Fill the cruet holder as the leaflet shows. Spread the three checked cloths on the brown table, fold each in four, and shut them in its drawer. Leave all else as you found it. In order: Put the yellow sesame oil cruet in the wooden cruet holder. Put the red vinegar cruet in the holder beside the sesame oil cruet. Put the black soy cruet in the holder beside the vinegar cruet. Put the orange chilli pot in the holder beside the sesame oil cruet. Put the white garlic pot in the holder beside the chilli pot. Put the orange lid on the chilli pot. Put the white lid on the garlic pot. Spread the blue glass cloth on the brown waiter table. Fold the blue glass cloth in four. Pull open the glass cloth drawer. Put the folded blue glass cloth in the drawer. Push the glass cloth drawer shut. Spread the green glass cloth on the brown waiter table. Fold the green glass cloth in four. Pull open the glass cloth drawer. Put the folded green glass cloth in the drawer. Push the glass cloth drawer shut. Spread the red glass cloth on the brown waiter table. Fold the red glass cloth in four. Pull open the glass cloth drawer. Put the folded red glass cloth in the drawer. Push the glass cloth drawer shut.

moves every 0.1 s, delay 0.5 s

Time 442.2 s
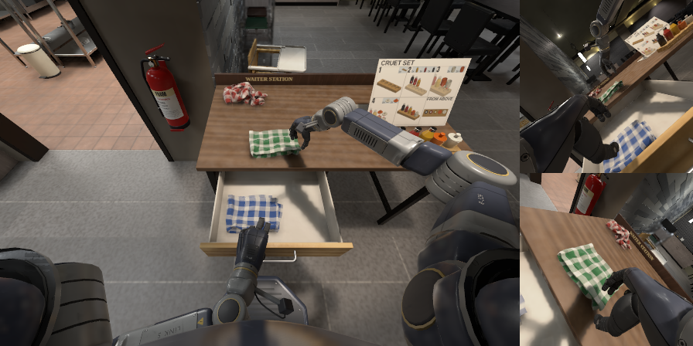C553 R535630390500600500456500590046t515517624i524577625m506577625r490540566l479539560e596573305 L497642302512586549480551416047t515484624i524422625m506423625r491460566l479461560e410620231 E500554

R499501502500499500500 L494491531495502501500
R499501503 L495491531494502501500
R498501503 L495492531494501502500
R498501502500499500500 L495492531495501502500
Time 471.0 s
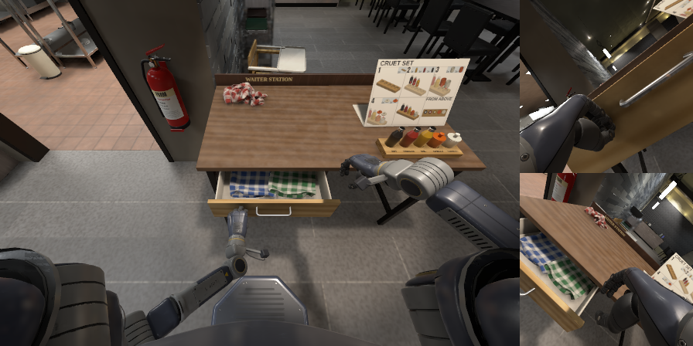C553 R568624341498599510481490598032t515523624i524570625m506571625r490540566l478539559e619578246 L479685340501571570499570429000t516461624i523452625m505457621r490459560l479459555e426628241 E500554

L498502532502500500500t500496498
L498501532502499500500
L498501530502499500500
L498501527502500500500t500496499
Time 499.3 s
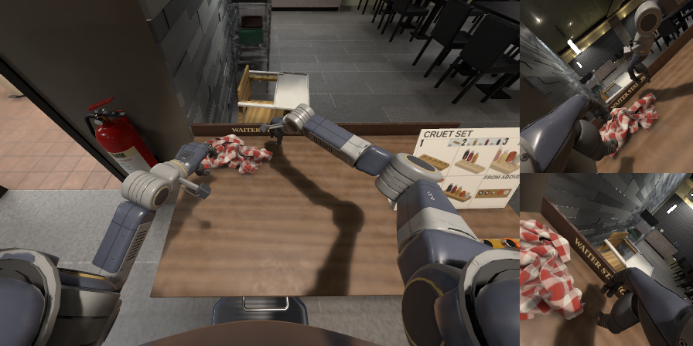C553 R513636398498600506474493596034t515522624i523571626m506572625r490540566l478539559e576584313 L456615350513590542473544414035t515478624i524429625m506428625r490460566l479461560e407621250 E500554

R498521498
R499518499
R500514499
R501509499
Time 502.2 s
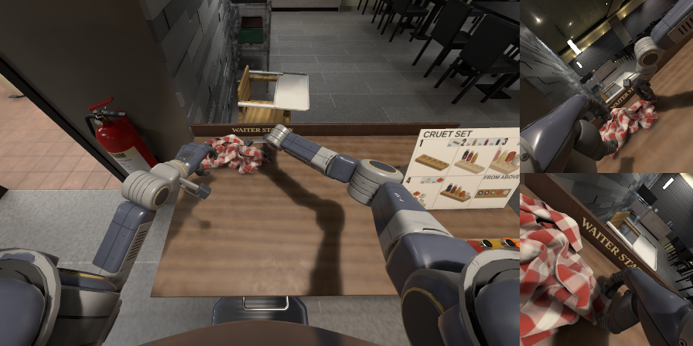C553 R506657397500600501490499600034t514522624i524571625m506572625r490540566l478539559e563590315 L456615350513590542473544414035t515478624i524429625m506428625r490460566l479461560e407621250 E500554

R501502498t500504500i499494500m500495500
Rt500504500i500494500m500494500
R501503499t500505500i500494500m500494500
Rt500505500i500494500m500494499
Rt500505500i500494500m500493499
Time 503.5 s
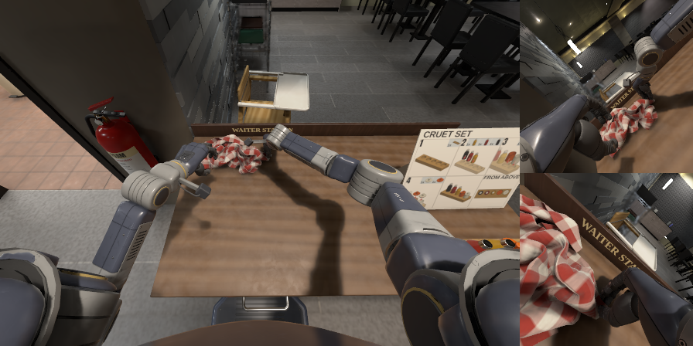C553 R506657397500600501490499600004t515534625i524554626m506553626r490540566l478539559e563590314 L456615350513590542473544414035t515478624i524429625m506428625r490460566l479461560e407621250 E500554

Rt504533484i494484492m498485491r500500497l501500497
Ri494485493r500500497
Rl500500498
Rt505531485r500500497l500500498
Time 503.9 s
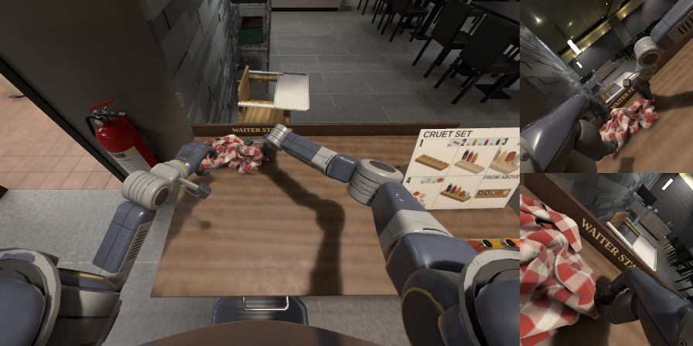C553 R506657397500600501490499600000t515535625i525549625m507551627r490540566l478539559e563590315 L456615350513590542473544414035t515478624i524429625m506428625r490460566l479461560e407621250 E500554

Rr500500497l500500498
Rl500501498
Rr500501497l500501498
Rl500501498
R502503499r499501498
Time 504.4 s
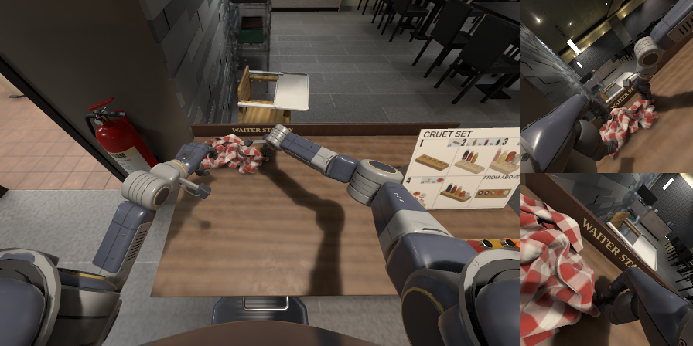C553 R505657397500600501490499600000t514538624i524547625m506548624r491540562l479540555e563590314 L456615350513590542473544414035t515478624i524429625m506428625r490460566l479461560e407621250 E500554

Rr499501499l500501499
R502502499
Rr500502499
hold
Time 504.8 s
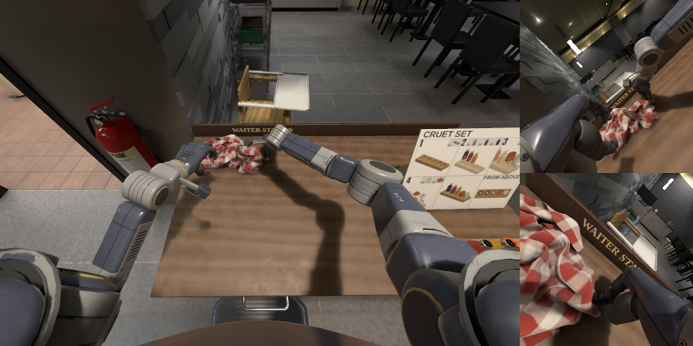C553 R505657397500600501490499600000t514539624i524547625m506548625r491540558l479540553e563590314 L456615350513590542473544414035t515478624i524429625m506428625r490460566l479461560e407621250 E500554

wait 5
R502501499
R502499499
R503495499
R503491499
R502488499500501500500
R502487498
R502487499
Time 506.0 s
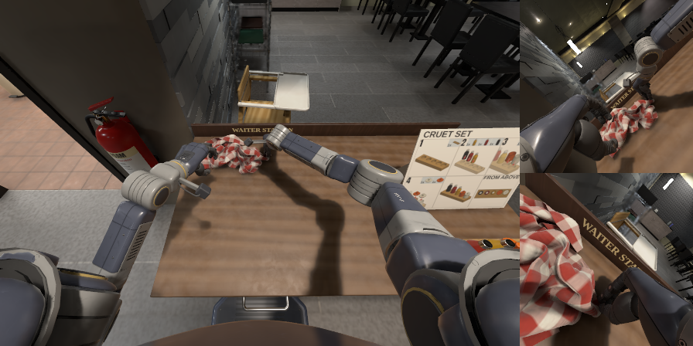C553 R506657397500600501490499600000t514539624i524547625m506548625r490543556l478542551e563590314 L456615350513590542473544414035t515478624i524429625m506428625r490460566l479461560e407621250 E500554

R503487500
R503487499499500500500
R503487499
R502488499
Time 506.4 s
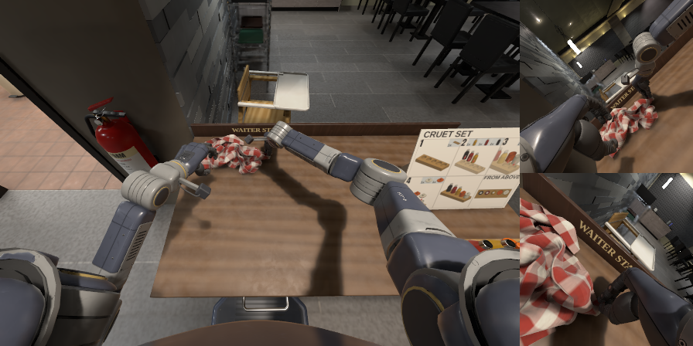C553 R506653397500600500491500600000t514539624i524547625m506548625r490543556l478542551e564589314 L456615350513590542473544414035t515478624i524429625m506428625r490460566l479461560e407621249 E500554

R502490499
R501493499
R501496499
R501498499
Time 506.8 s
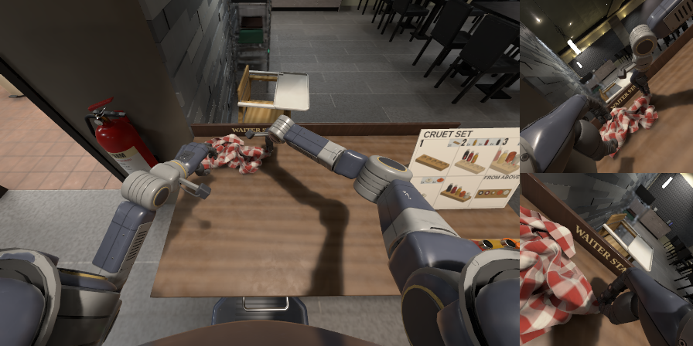C553 R508648397500600500491500600000t514539624i524547625m506548625r490543556l478542551e566588315 L456615350513590542473544414035t515478624i524429625m506428625r490460566l479461560e407621249 E500554

hold
hold
R502498499
R505497500501500500500
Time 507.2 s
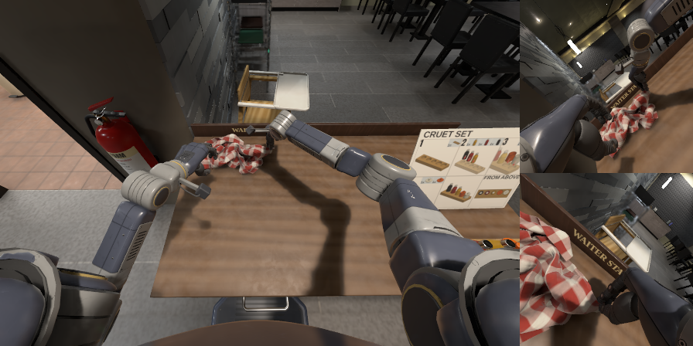C553 R508644397500600500491500600000t514539624i524547625m506548625r490543556l478542551e567586315 L456615350513590542473544414035t515478624i524429625m506428625r490460566l479461560e407621250 E500554

R508495501502500500500
R511494501502500500500e509497499
R513493502502500500500e510496499
R514492503503500500500
R514491503503499500500
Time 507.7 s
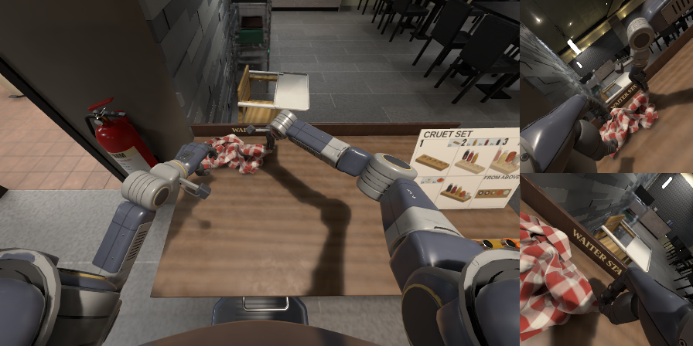C553 R509643397500600500491500600000t514539624i524547625m506548625r490543556l478542551e568586315 L456615350513590542473544414035t515478624i524429625m506428625r490460566l479461560e407621249 E500554

R514492503503499500500
R515492503503500501500
R515492502
R515493502502500500500
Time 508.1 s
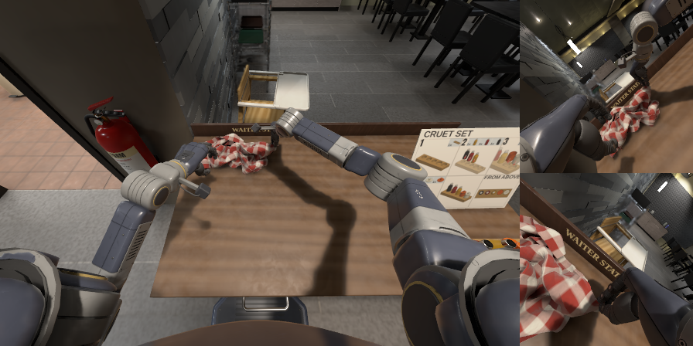C553 R513641398500600502491498600000t514539624i524547625m506548625r490543556l478542551e572585314 L456615350513590542473544414035t515478624i524429625m506428625r490460566l479461560e407621250 E500554

R515494503503500500500
R515495503504500500500
R515494502504500500500e511499494
R515495501504500500500e511499494
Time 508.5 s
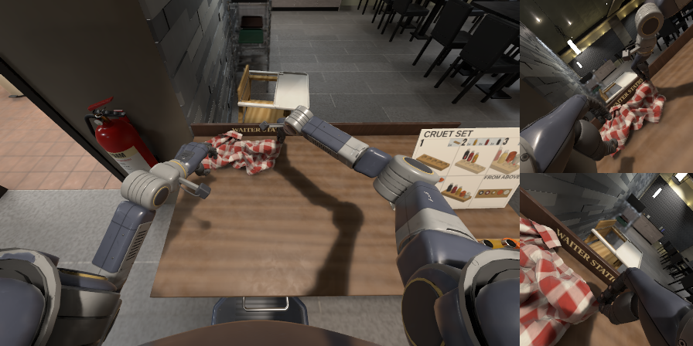C553 R520637400499600507491493599000t514539624i524547625m506548625r490543556l478542551e576585312 L456615350513590542473544414035t515478624i524429625m506428625r490460566l479461560e407621250 E500554

R516496502504500501500e510501494
R516497502504500501500e509503493
R516497502504500500500e509502493
R516497502504500500500
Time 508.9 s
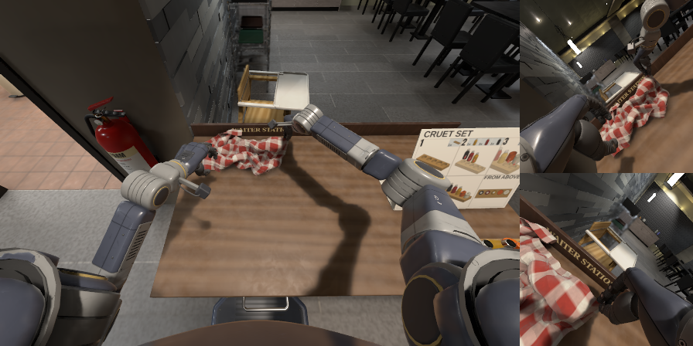C553 R526635402499599512491488599000t514538624i524547625m506548624r490543556l478542551e581585310 L456615350513590542473544414035t515478624i524429625m506428625r490460566l479461560e407621250 E500554

R515498501504500501500
R514498501503500501500
R512497501503500500500
R508498501
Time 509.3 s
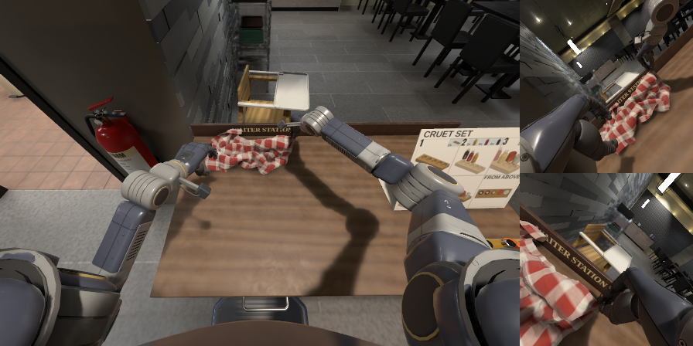C553 R533633403499598518491482598000t514538624i524547625m506548624r490543556l478542551e586586307 L456615350513590542473544414035t515478624i524429625m506428625r490460566l479461560e407621250 E500554

R505499500502500500500
R503499499
hold
hold
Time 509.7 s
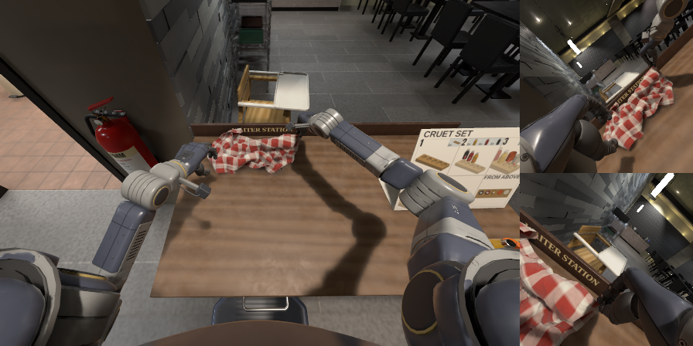C553 R540633404498597523491477597000t514538624i524547625m506548624r490543556l478542551e590587303 L456615350513590542473544414035t515478624i524429625m506428625r490460566l479461560e407621250 E500554

hold
hold
R499499499
hold
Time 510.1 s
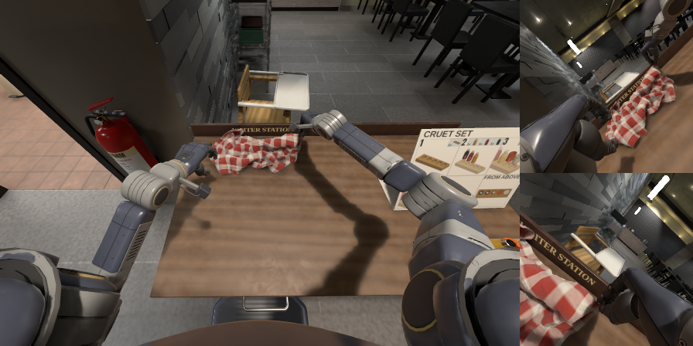C553 R542632405498597525491475596000t514538624i524547625m506548624r490543556l478542551e591588302 L456615350513590542473544414035t515478624i524429625m506428625r490460566l479461560e407621250 E500554

R499499499
hold
hold
hold
R502499497
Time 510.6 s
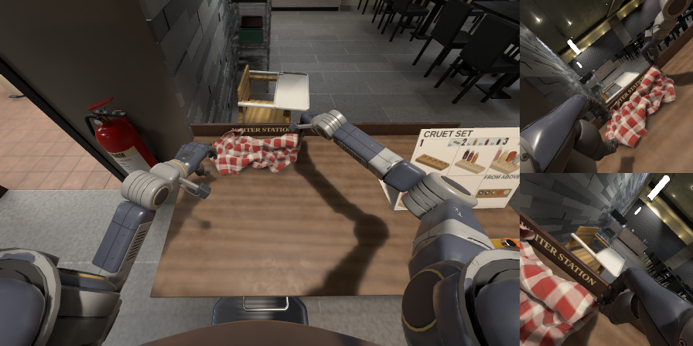C553 R542632405498597525491475596000t514538624i524547625m506548624r490543556l478542551e591588302 L456615350513590542473544414035t515478624i524429625m506428625r490460566l479461560e407621250 E500554

R505499494
R508499490499500500500
R511499487
R513498484499500500500e513499489
R515498483499500500500
R515498483498500500500
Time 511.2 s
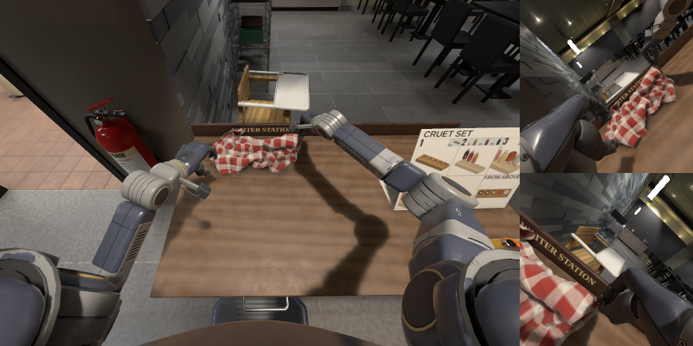C553 R542632404498597525491475596000t514538624i524547625m506548624r490543556l478542551e591588302 L456615350513590542473544414035t515478624i524429625m506428625r490460566l479461560e407621250 E500554

R514498483
R514498483499500500500
R514498483499500500500
R513499482498500500500
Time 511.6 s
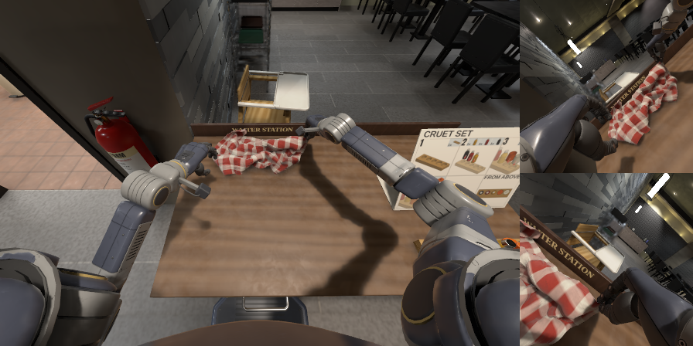C553 R547632398498597524491476597000t514538624i524547625m506548624r490543556l478542551e596588297 L456615350513590542473544414035t515478624i524429625m506428625r490460566l479461560e407621250 E500554

R513499481e511498485
R512499481498500500500e511497485
R511499481e509499486
R510499481498500500500e508500485
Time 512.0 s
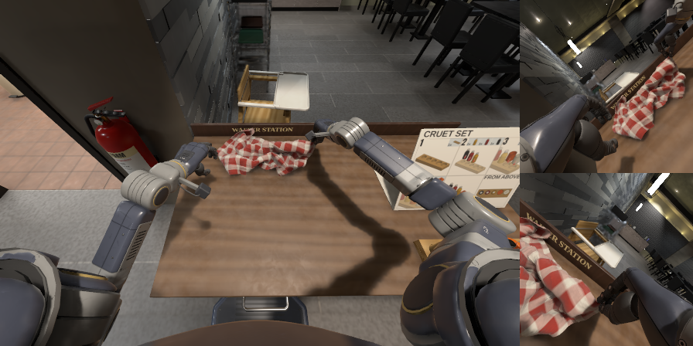C553 R552631392498598522491478597000t514538624i524547625m506548624r490543556l478542551e601589290 L456615350513590542473544414035t515478624i524429625m506428625r490460566l479461560e406621250 E500554

R510500481498500500500e508499485
R509500480498500500500
R508500479498500499500
R508500479498500499500
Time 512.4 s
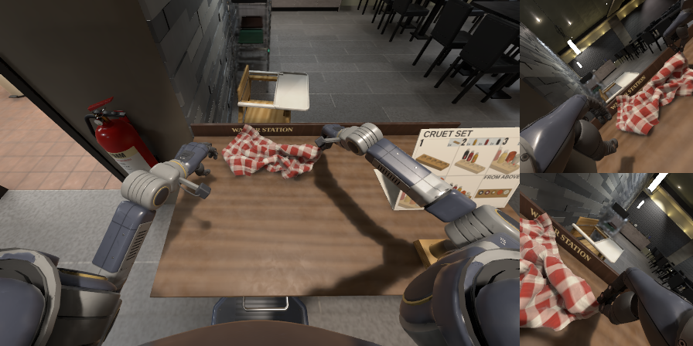C553 R559631383498598519491481598000t514538624i524547625m506548624r490543556l478542551e606589283 L456615350513590542473544414035t515478624i524429625m506428625r490460566l479461560e406621250 E500554

R508500479498500500500
R508500479498500500500
R508500479497500500500
R508500479e506495484
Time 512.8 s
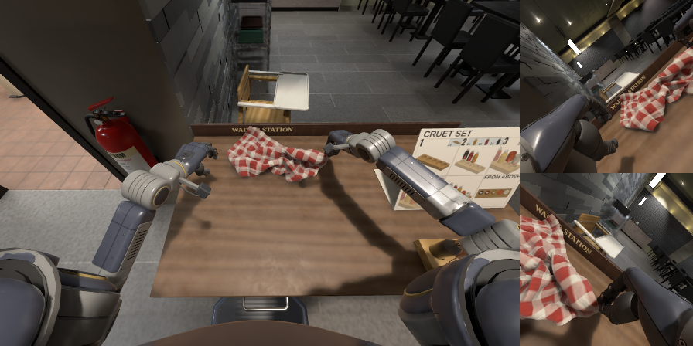C553 R563631375498599517491483598000t514538624i524547625m506548624r490543556l478542551e610589275 L456615350513590542473544414035t515478624i524429625m506428625r490460566l479461560e406621250 E500554

R508500480498500500500
R507500482498500500500
R506500485
R504500489499500500500
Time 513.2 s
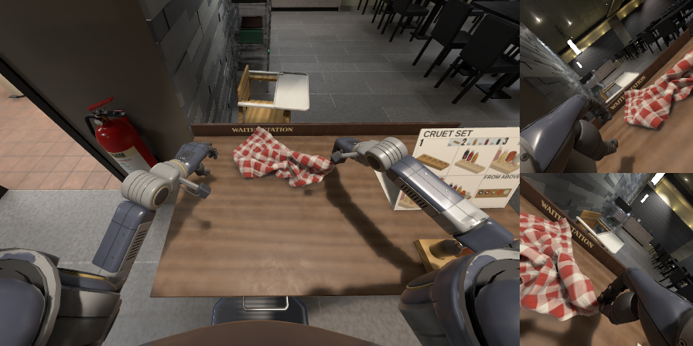C553 R567632366499599514491486599000t514538624i524547625m506548624r490543556l478542551e612589267 L456615350513590542473544414035t515478624i524429625m506428625r490460566l479461560e406621250 E500554

R502500493
R501500496499500499500
hold
hold
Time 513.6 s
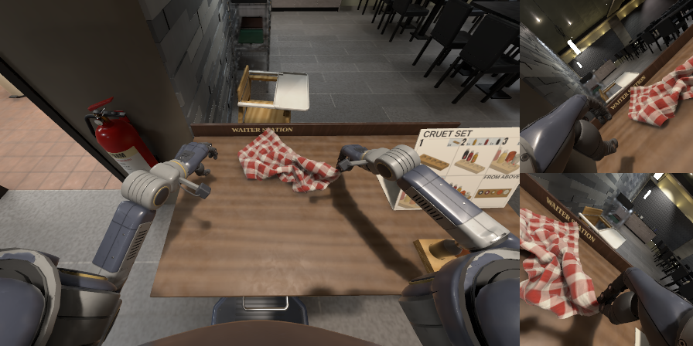C553 R570632357499599511491489599000t514538624i524547625m506548624r490543556l478542551e614588260 L456615350513590542473544414035t515478624i524429625m506428625r490460566l479461560e406621250 E500554

hold
hold
R500499497 L502500501499501500500t500501500i500498500m500499500
R501499494500501500500 L505501503499502501500
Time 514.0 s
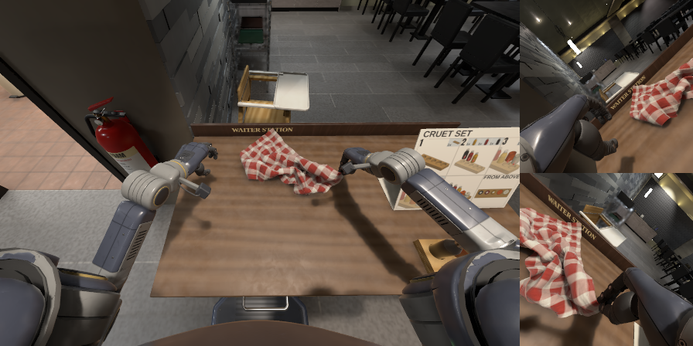C553 R571632355499600510491490599000t514538624i524547625m506548624r490543556l478542551e615588257 L456615350513590542473544414035t515478624i524429625m506428625r490460566l479461560e406621250 E500554

R502499490 L508502505498503501500e493495516
R503499488499502500500 L510503506497503501500t500501500e469478524
R504499485499503500500 L507502503e465474521
R504499483499503500500 Le483486509
R502499488
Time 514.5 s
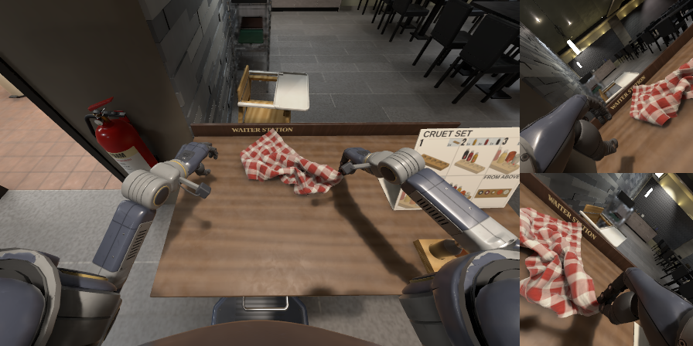C553 R571632355499600509491490599000t514538624i524547625m506548624r490543556l478542551e615588256 L456615351513590541472543414035t515478624i524428625m506428625r490460566l479461560e406621251 E500554

R501499495499500500500 L499499499
hold
hold
hold
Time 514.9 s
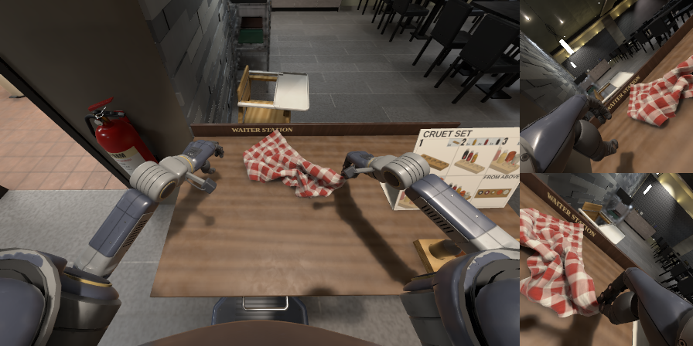C553 R573632350500600509494491599000t514538624i524547625m506548624r490543556l478542551e615588251 L460616353513592538468540414038t515479624i524427625m506427625r490460566l479461560e396614259 E500554

hold
hold
L500498498
hold
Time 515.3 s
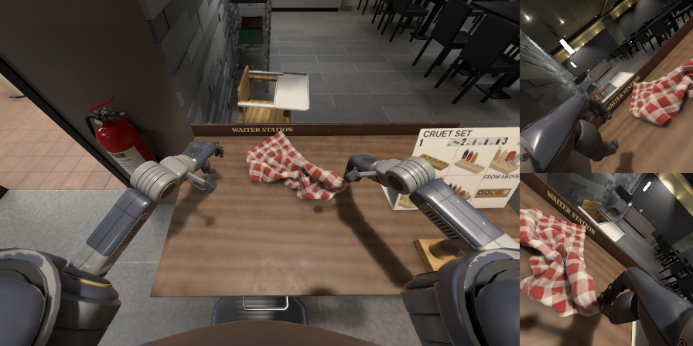C553 R573632347500600507495493600000t514539624i524547625m506548624r490543556l478542551e615588249 L460616353513592538468540414038t515480624i524427625m506427625r490460566l479461560e395613260 E500554

hold
hold
R499500495500501500500 L499500499
R499500491
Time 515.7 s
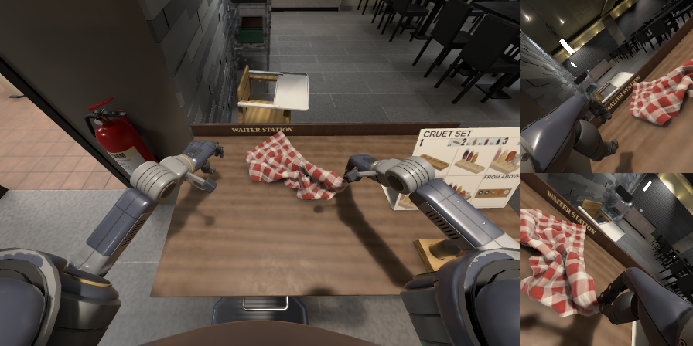C553 R573632347500600507495493600000t514539624i524547625m506548624r490543556l478542551e615588249 L460616353513592538468540414038t515480624i524427625m506427625r490460566l479461560e396613260 E500554

R499500487500501500500
R498499484499502500500
R498500480499503500500
R498500478499503501500e498500482
R498500478498503500500e500498483
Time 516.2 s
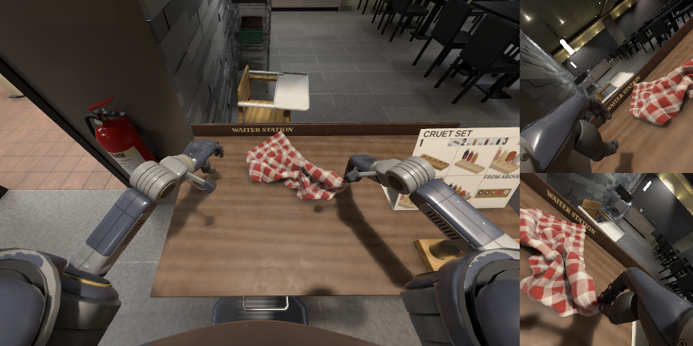C553 R573632347500600507496493600000t514539624i524547625m506548624r490543556l478542551e615588249 L460616353513592538468540414038t515480624i524427625m506427625r490460566l479461560e396613260 E500554

R498500478498503500500
R498500478498502500500
R498500477498502500500
R498501477499503500500
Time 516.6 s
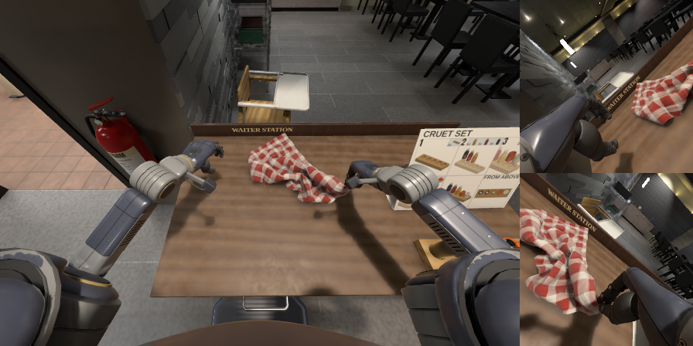C553 R573632341500600506498494600000t514539624i524547625m506548624r490543556l478542551e614590243 L460616353513592538468540414038t515480624i524427625m506427625r490460566l479461560e395613260 E500554

R498501478499503500500e499492483
R497500478498503500500e506481488
R498500478498503500500e507477488
R499501480e507473490
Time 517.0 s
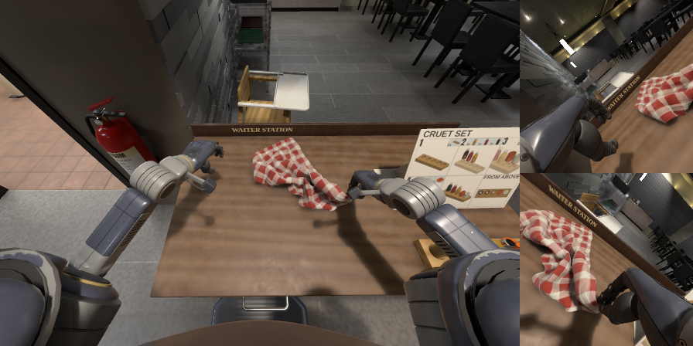C553 R572633331500600504503496600000t514539624i524547625m506548624r490543556l478542551e613589235 L460616353513592538468540414038t515480624i524427625m506427625r490460566l479461560e396613260 E500554

R499501483499502500500e509470496
R499500488e508475500
R499499493499501500500e506485501
R499499496e503494501
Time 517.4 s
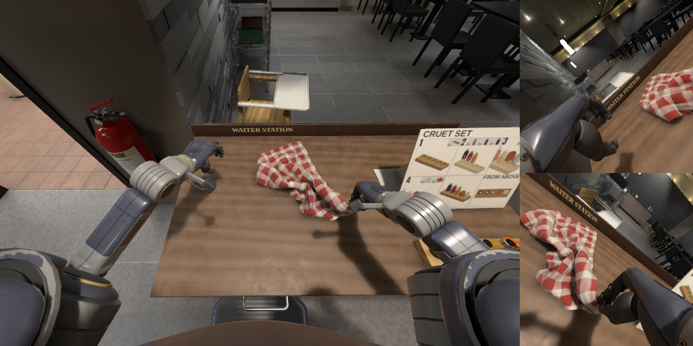C553 R571633321500600502508498600000t514539624i524547625m506548624r490543556l478542551e613586227 L460616353513592538468540414038t515480624i524427625m506427625r490460566l479461560e396613260 E500554

Re501499500
hold
hold
hold
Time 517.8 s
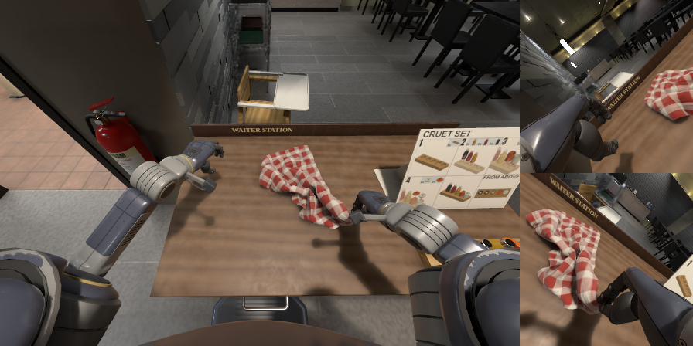C553 R571634314500600501511499599000t514539624i524547625m506548624r490543556l478542551e616574224 L460616353513592538468540414038t515480624i524427625m506427625r490460566l479461560e396613260 E500554

R498500500 B500500499
R497500501500499500500 B500499497
R495500501 B501498495
R494499502500499500500 B501498493
R492499503500498500500 B501497491
R489500504501497500500 B501496489
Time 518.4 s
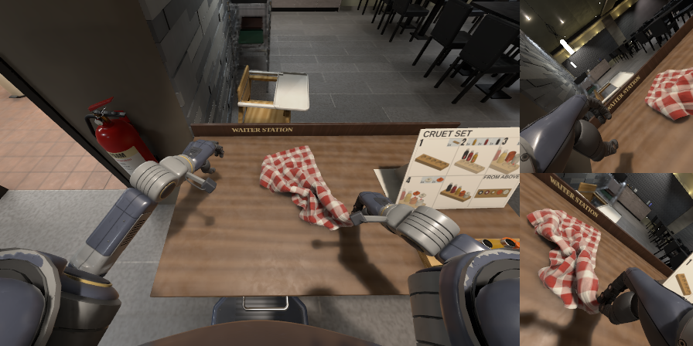C553 R571634313500600500511500599000t514539624i524547625m506548624r490543556l478542551e616573224 L460616353513592538468540414038t515480624i524427625m506427625r490460566l479461560e396613260 E500554

R488500504501497500500 B501496487
R487500504500497500500 B501496486
R485499505500497500500 B502495484
R484499505500497500500 B502494483
